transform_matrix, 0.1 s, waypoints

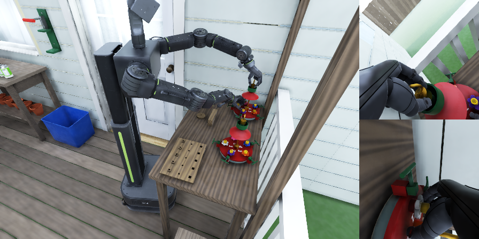R 652 154 49, 70 -13 -70, 23 97 5, 45, tips 9 12 104, 14 71 105, 3 69 105, -10 70 102, -23 71 92. L 692 140 226, 0 0 -100, -92 40 0, 16, tips 15 -24 104, 21 -52 105, 5 -53 105, -8 -36 47, -18 -35 43. Base. Camera 318 -921 774, -6 78 -62, 100 7 0
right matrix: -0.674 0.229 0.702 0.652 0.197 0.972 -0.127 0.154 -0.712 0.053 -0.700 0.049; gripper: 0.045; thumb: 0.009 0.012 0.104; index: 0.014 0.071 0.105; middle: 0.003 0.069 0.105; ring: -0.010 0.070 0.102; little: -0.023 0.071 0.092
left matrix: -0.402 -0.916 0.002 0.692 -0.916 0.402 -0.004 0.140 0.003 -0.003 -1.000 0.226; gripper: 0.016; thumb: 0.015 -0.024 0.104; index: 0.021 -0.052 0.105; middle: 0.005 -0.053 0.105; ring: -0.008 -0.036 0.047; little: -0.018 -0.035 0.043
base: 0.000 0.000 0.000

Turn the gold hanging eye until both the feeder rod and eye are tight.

right matrix: -0.681 0.233 0.694 0.652 0.195 0.972 -0.135 0.152 -0.706 0.043 -0.707 0.042; gripper: 0.046; thumb: 0.013 0.011 0.104; index: 0.017 0.069 0.105; little: -0.023 0.072 0.091
left matrix: -0.409 -0.912 0.001 0.693 -0.912 0.409 -0.004 0.141 0.003 -0.002 -1.000 0.223; gripper: 0.000; thumb: 0.006 -0.051 0.092; index: 0.018 -0.039 0.101; middle: 0.004 -0.041 0.099; ring: -0.008 -0.034 0.048; little: -0.018 -0.034 0.043
